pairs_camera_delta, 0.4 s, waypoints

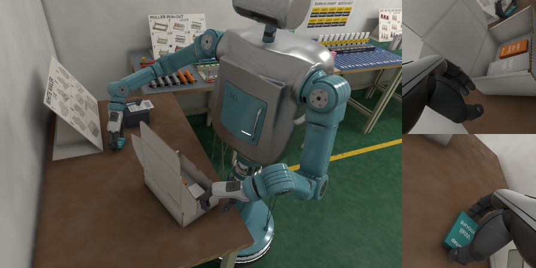R -357 33 1130, -7 78 62, -10 61 -78, 65, tips 15 7 124, 21 87 125, 4 87 125. L 43 219 782, -27 74 62, 95 30 7, 29, tips 15 -25 124, 21 -69 125, 4 -69 125. Base. Camera 766, 7 -78 -62

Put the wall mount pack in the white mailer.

R: position x=+3 y=-36 z=-28 grip=-15 thumb thumb_x=+1 thumb_y=+21 thumb_z=-2 index index_x=-1 index_y=-13 index_z=-1 middle middle_x=+0 middle_y=-10 middle_z=-1 | L: grip=-1 thumb thumb_x=+0 thumb_y=+0 thumb_z=+0 index index_x=+0 index_y=+0 index_z=+0 middle middle_x=+0 middle_y=+0 middle_z=+0 | base forward=+0 left=+0 turn_left=+0.0
